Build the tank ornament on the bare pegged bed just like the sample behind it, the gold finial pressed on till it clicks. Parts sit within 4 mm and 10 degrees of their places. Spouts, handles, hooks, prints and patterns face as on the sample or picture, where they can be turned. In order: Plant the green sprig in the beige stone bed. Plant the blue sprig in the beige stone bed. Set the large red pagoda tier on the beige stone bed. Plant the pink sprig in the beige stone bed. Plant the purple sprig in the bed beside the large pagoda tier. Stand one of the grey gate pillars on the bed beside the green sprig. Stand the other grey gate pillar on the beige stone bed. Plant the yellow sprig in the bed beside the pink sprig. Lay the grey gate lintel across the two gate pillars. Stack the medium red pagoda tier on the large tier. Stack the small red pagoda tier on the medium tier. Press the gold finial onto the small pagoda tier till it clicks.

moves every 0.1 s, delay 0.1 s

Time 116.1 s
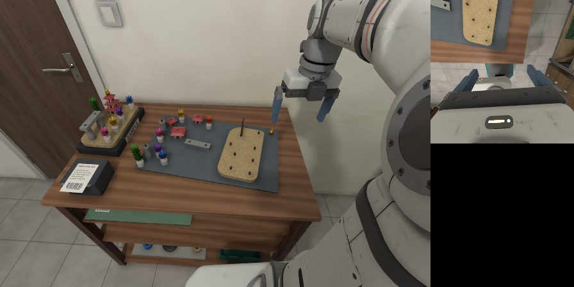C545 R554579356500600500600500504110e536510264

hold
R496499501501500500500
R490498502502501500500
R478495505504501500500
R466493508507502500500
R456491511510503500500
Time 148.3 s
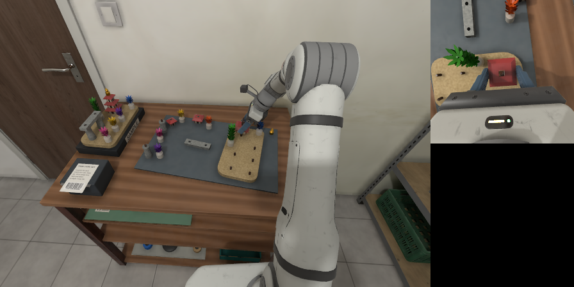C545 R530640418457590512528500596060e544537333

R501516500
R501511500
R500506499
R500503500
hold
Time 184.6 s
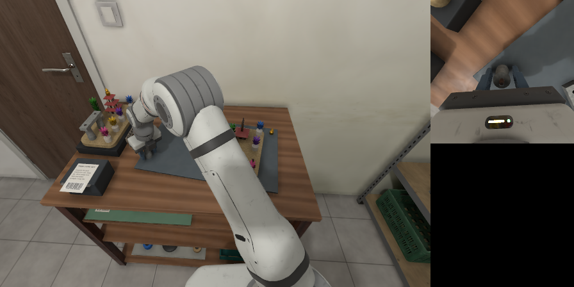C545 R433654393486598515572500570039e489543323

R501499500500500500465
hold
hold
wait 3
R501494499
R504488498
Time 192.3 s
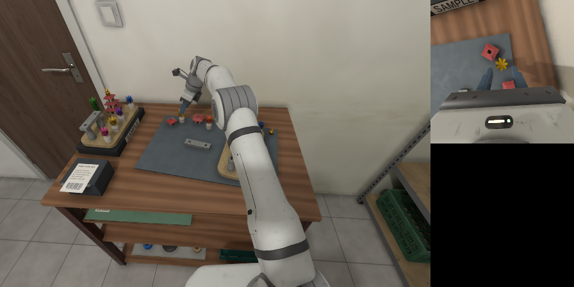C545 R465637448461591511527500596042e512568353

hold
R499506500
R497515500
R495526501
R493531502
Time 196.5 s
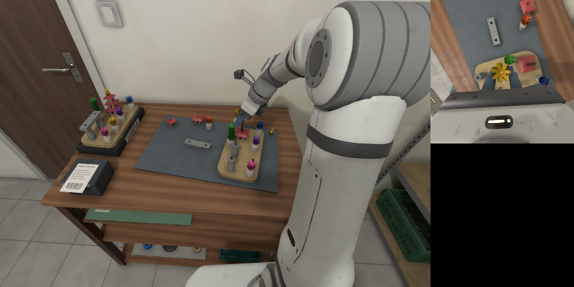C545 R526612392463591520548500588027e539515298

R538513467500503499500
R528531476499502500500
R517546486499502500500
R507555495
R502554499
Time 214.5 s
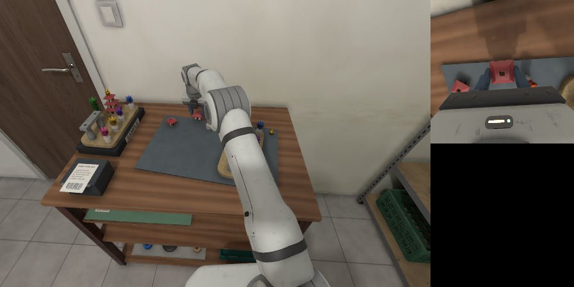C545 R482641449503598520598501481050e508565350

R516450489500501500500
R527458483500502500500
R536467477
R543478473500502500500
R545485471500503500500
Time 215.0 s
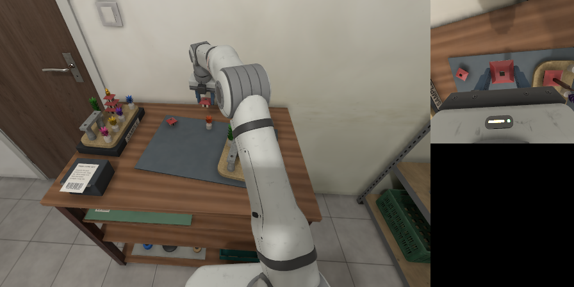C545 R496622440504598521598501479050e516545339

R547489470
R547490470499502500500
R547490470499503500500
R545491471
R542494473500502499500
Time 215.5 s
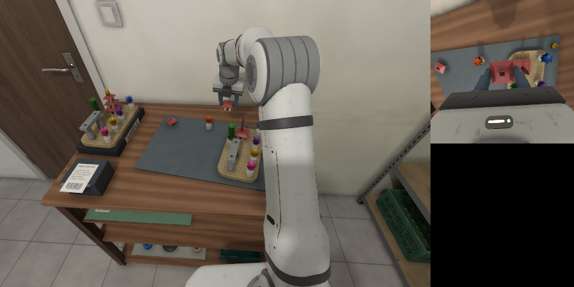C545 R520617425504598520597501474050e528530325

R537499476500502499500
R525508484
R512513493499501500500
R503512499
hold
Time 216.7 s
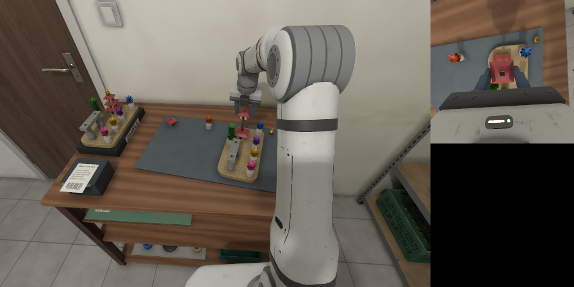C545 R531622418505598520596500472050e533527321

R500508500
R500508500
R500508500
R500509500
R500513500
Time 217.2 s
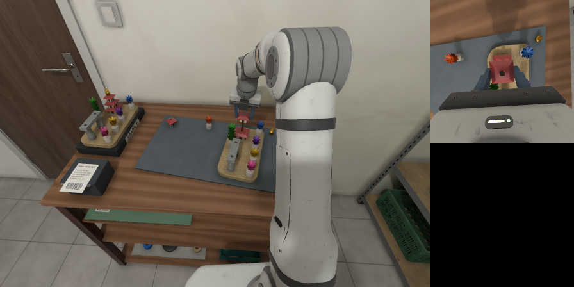C545 R531626418505598520596500472050e532528322

R500516500
R500518500
R500518500
R500518500
R500517500
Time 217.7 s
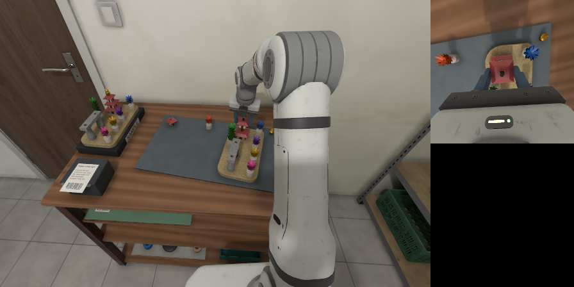C545 R531635418505598520596500472050e532530326

R500513500
R500509500
R500505500
hold
hold
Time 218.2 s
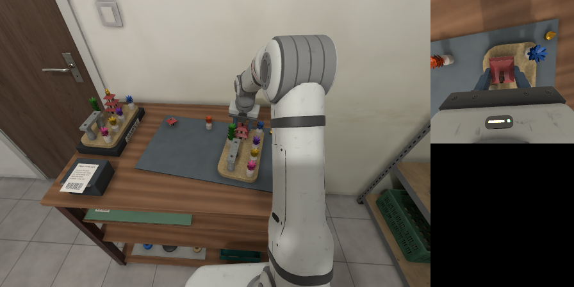C545 R531640418505598520596500472050e532532328

R500500500500500500514
hold
hold
hold
hold
hold
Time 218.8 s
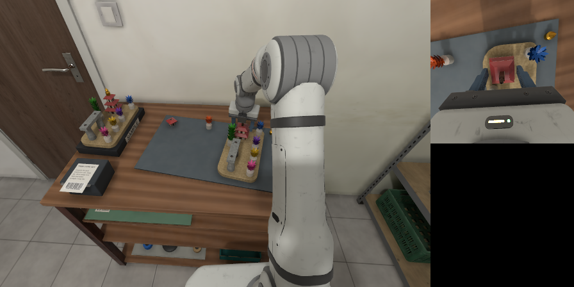C545 R531640418505598520596500472064e532532328

R500497499
R500490498
R500478497
R499464496
R493455498501498500500
R483454500502495500500
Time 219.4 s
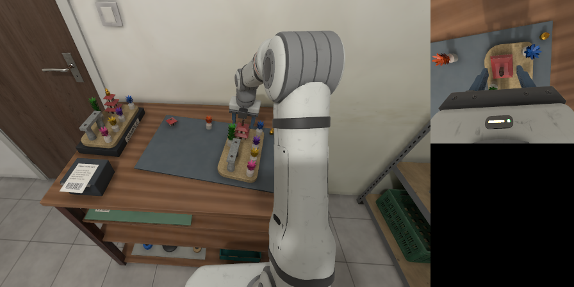C545 R530629417505598520596501473064e532527321

R471466505502490501500
R460483511503486501500
R452501515503483501493
R449512517504482501500
R449517517504481501500
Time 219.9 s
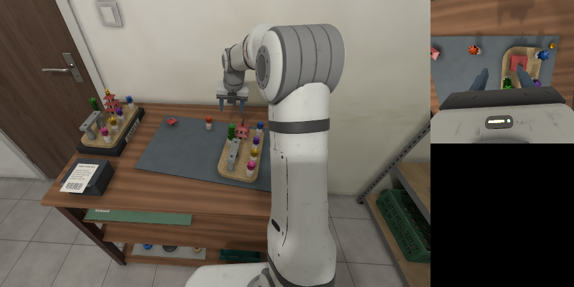C545 R512619422499597525600502494058e526528322

R450518517504482501500
R449517517504482501500
R449517517505482501500
R450517517505482501500
R450517517504482501500
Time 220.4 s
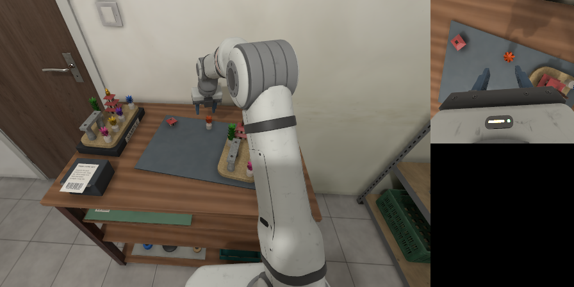C545 R486628431489595530596502527057e516537331

R449518517504482501500
R449518517504481502500
R450517516504482502500
R451516516504482501500
R460516513504486501500
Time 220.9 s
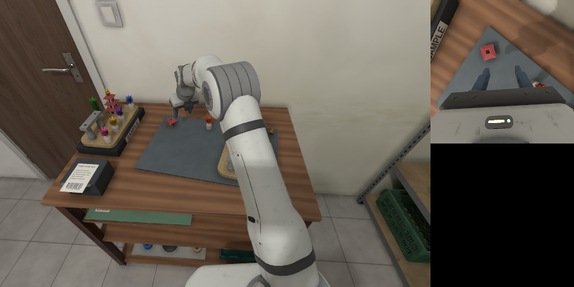C545 R460637439478592531583501556057e504552340

R474516509503491501500
R488512505501496501500
R496506502
R499502501
hold
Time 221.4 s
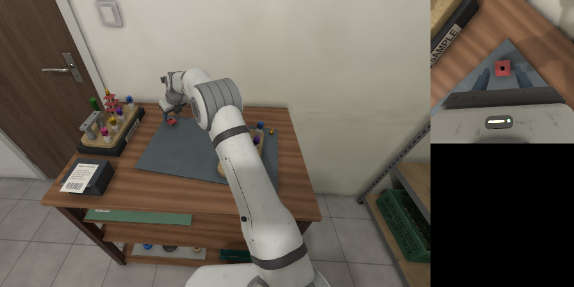C545 R451644443473591531576500565057e501559344

hold
hold
R499507501
R498515502
R497521503
R498519503
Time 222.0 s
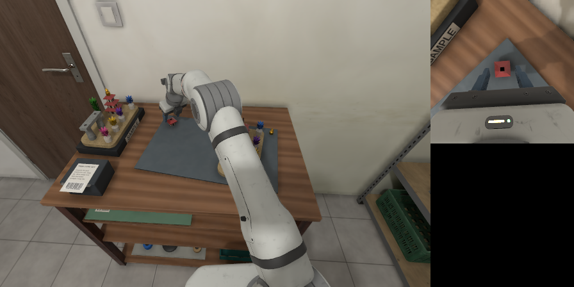C545 R450647444473591531576500565057e500562345

R498512502
R499506500
hold
hold
hold
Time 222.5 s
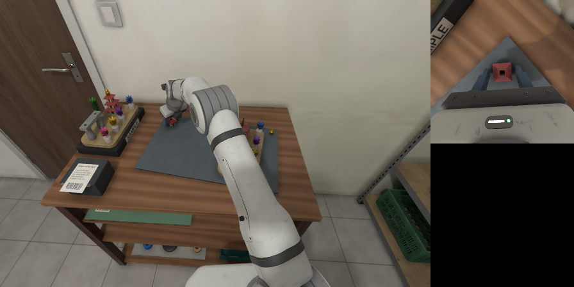C545 R449652444473591531576500565057e500564346

R500500500501500500460
R500500500501500500460
R500500500500500500460
R500499500500500500460
R501500500500500500490
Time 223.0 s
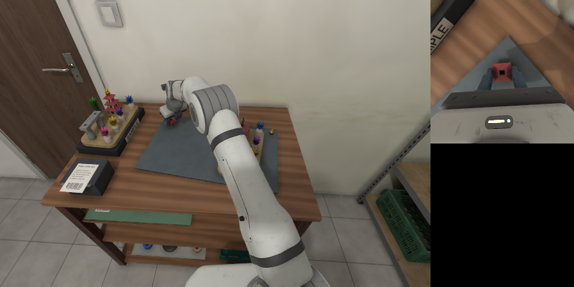C545 R449652444473591531576500565039e500564346

R500500500500500500490
R500500500500500500490
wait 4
R501493500
R503485499500501500500
R512474496500504500500
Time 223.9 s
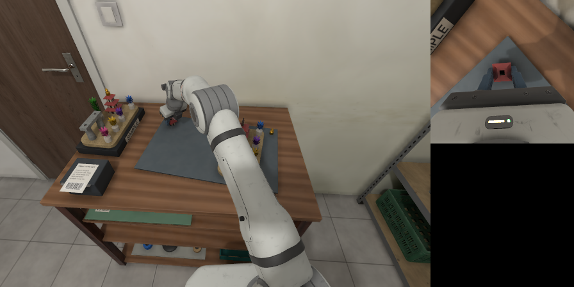C545 R450651444473591531576500565039e500562345

R523469492500508500500
R537470489500513500500
R547476486500517500500
R553480484499518500500
R554481483499518500500
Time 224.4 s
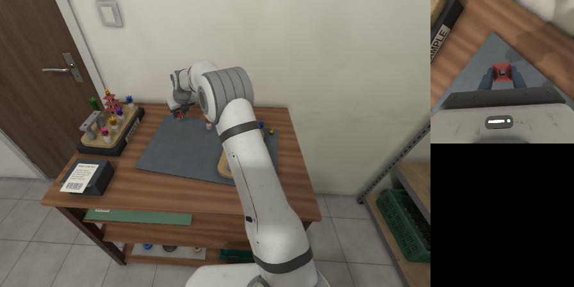C545 R466637439480591536587500549039e509545336

R554481484500519500500
R553481484500519499500
R553481483500519499500
R554481483499519500500
R554481483500519500500
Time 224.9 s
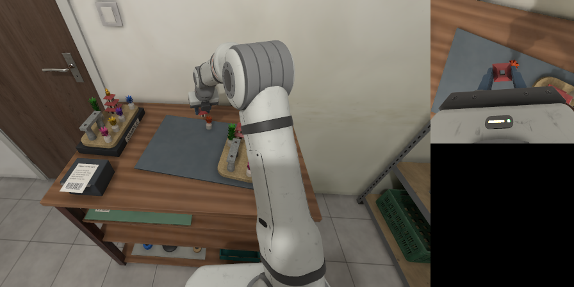C545 R493628431493591541598500517039e520531325

R554481484500518499500
R553481483500518499500
R552482483499519500500
R550485484499518500500
R544491486500515499500
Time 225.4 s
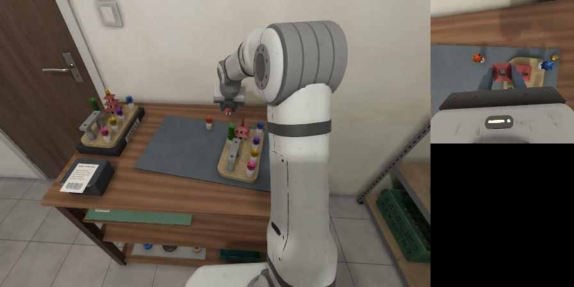C545 R521618422506591541599501484039e529523314

R529503491500510499500
R514511495500505500500
R504512499500502500500
hold
hold
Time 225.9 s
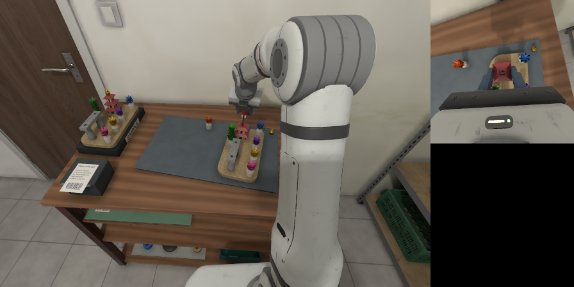C545 R531620418511591540596500472039e532522313

R499500500
hold
R500500500
hold
R500501500
R500504500
R500506500
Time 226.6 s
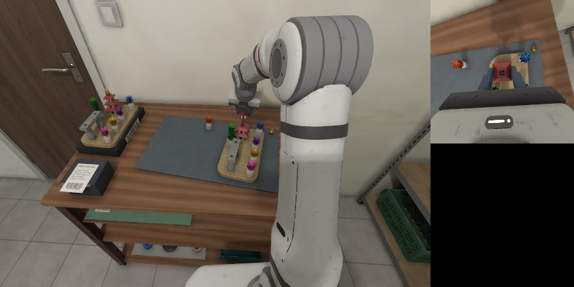C545 R531621419511591540596500472039e531522314

R500507500
R500507500
R500508500
R500508500
R500507500
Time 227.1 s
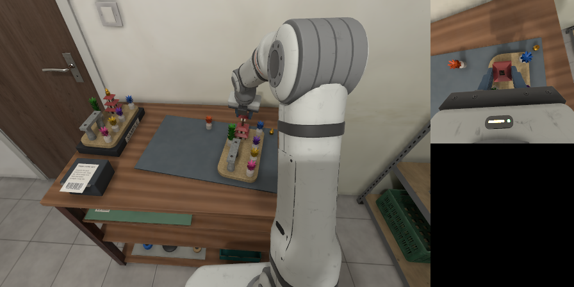C545 R531625419511591540596500472039e531523315

R500507500
R500507499
R500508500
R500507500
R500507500
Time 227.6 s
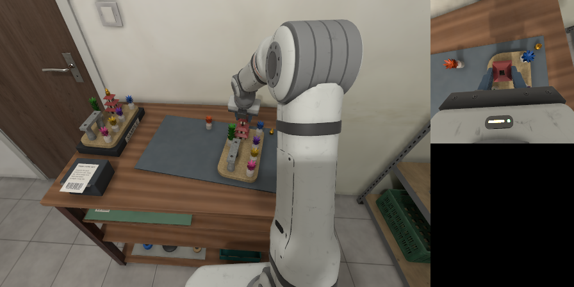C545 R531629419511591540596500472039e531524317

R500508500
R500508500
R500507500
R500504500
R500502500
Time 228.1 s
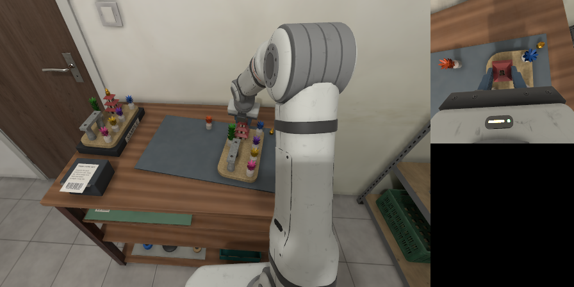C545 R531632419511591540596500472039e531525319

hold
hold
R500501500500500500514
hold
hold
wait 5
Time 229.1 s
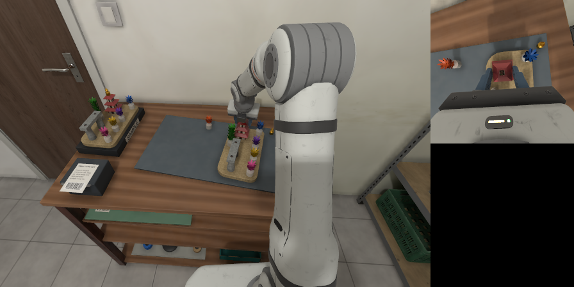C545 R531633419512591540596500472053e531525319

hold
hold
R500496499
R500489498
R502480497499499500500
R506471496497498500500
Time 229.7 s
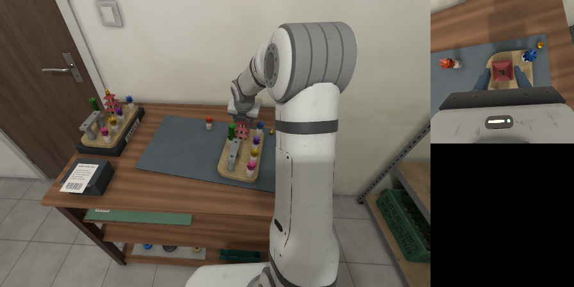C545 R531630418511591540596500472053e531524316

R516471498494496501477
R529478503489494502500
R541493509486492502500
R547506513484490502500
R548515514484489502500
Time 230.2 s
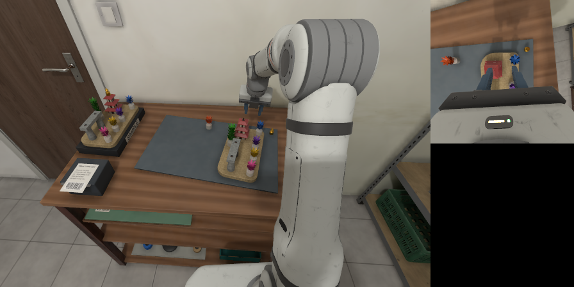C545 R544621419506597525598499482033e539527321

R547520514484490502500
R542528513486491502500
R532536510489493501500
R520538506493496501500
R510532502
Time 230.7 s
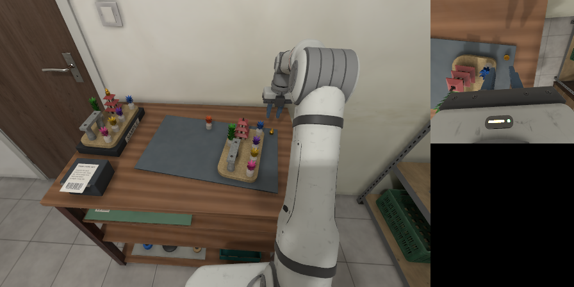C545 R565634425500600502600500498030e549544339

R504521500
R500510500
R499503500
hold
hold
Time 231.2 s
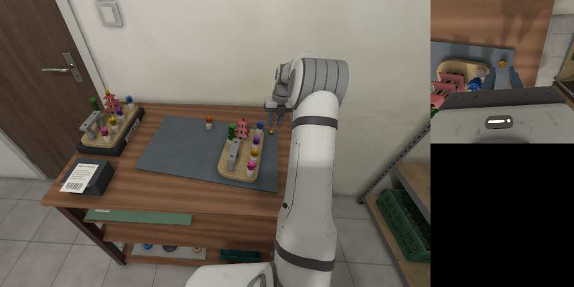C545 R566642426499600500600501498030e550546341

hold
R500500500
R500504500
R500511500
R500518500
R500521500
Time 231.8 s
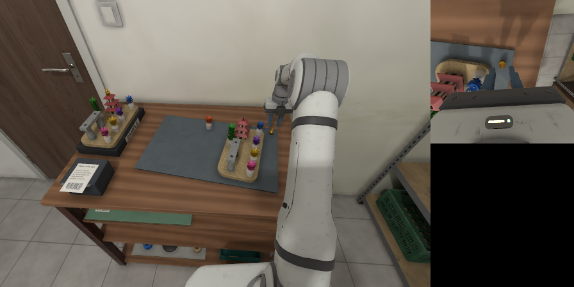C545 R566645426499600501600501498030e550547342

R500518500
R500510500
hold
hold
R500500500500499500470
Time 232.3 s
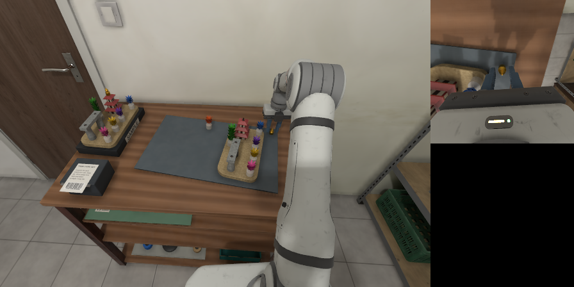C545 R566651426499600501600501498030e551549344

hold
hold
hold
hold
hold
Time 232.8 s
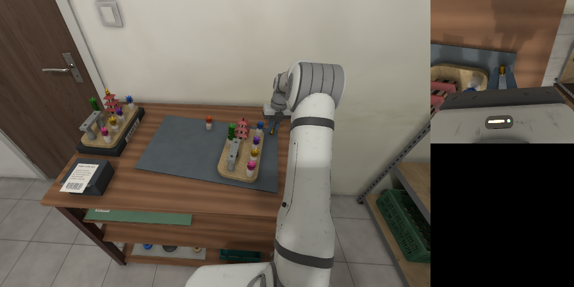C545 R566651426499600501600501499013e551549344

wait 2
R500494500
R500485500
R498471499
R496461498
R488455497
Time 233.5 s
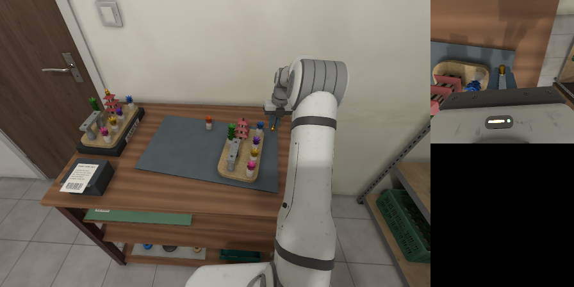C545 R565641425500600501600501499013e550545340

R479455495
R468461492
R460469490
R455477489
R453481489
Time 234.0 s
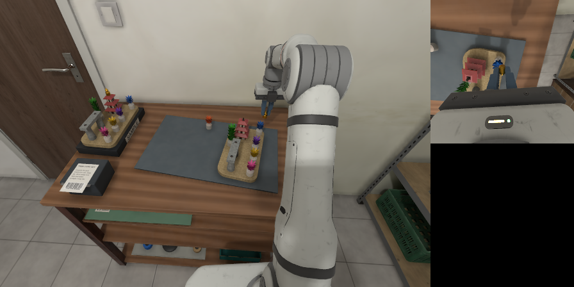C545 R549623422500600501600500499013e541536332

R453483488
R457486489
R470495492
R484504497
R495507499
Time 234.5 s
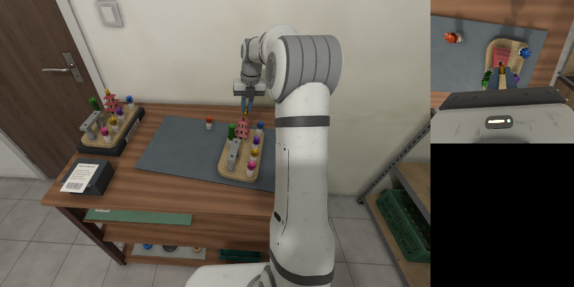C545 R531618418500600501600500499013e534532328

hold
hold
hold
hold
R500502500
R500504500
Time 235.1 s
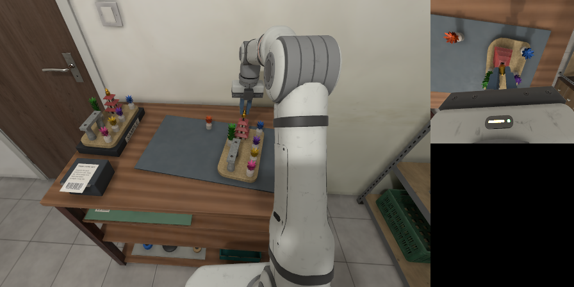C545 R531620418499600501600501499013e534532328

R500506500
R500507500
R500508500
R500509500
R500511500
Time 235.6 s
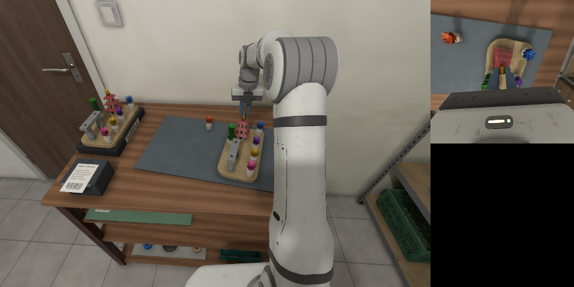C545 R531624418499600500600501499013e534533329

R500512500
R500515500
R500519500
R500520500
hold
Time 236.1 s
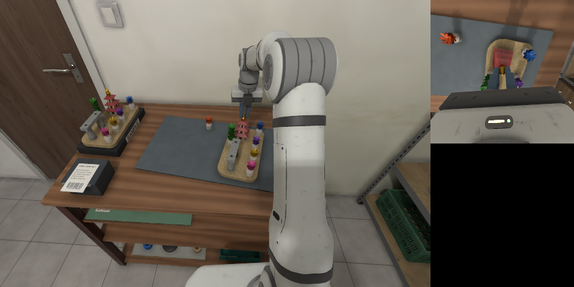C544 R531624419499600502600501499013e534533331

hold
R500516500
R500512500
R500506500
R500501500
R500499500
R500498500
